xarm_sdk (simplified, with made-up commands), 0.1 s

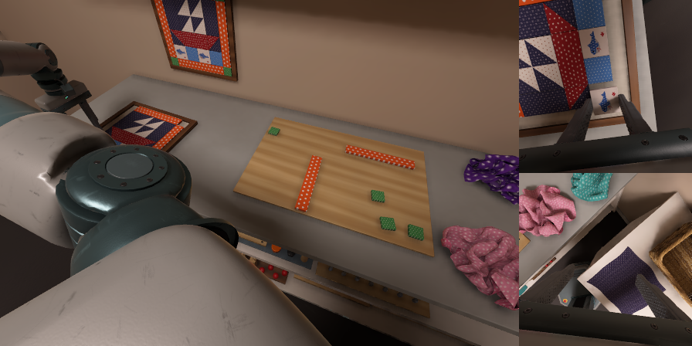R 453 -364 274, 0 0 -100, -32 -95 0, 128. L 10 918 53, 0 0 -100, -89 -45 0, 54. Base. Head 52 50. Camera 99 62 581, 39 51 -77, 79 -61 0
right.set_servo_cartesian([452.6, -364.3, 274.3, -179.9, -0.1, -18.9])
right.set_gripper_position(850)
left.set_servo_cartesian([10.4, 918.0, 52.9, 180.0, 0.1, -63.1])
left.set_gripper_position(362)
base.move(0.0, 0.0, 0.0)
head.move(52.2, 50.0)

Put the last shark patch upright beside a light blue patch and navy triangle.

right.set_servo_cartesian([452.3, -364.4, 274.4, -179.9, -0.1, -18.9])
left.set_servo_cartesian([10.8, 918.0, 50.7, 179.9, 0.1, -63.1])
left.set_gripper_position(310)
base.move(0.0, -0.1, 0.0)
